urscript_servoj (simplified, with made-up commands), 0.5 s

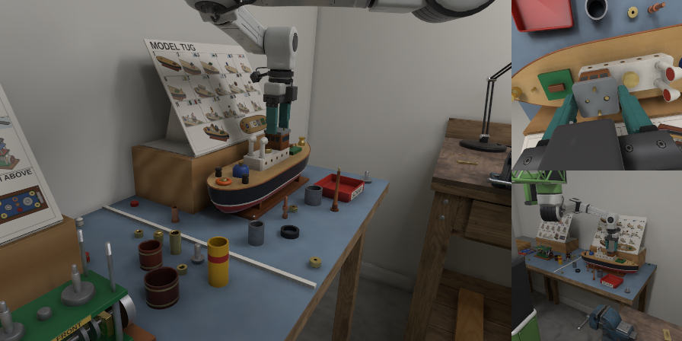R joints -11 92 105 104 -88 -75 99, 655 -282 188, 0 -1 -100, 22 98 -1, 62. Torso joints 553. Base. Camera 428 626 376, 29 -90 -32, -95 -31 3
servoj([-0.1896, 1.6044, 1.8272, 1.8237, -1.5379, -1.3087, 1.7249])
rq_move(86)
set_torso([0.553])
set_base([0.000, 0.000, 0.0000])

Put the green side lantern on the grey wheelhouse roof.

servoj([-0.1689, 1.6697, 1.8899, 1.8225, -1.5890, -1.2341, 1.7239])
rq_move(60)
set_torso([0.552])
set_base([0.000, 0.000, 0.0001])
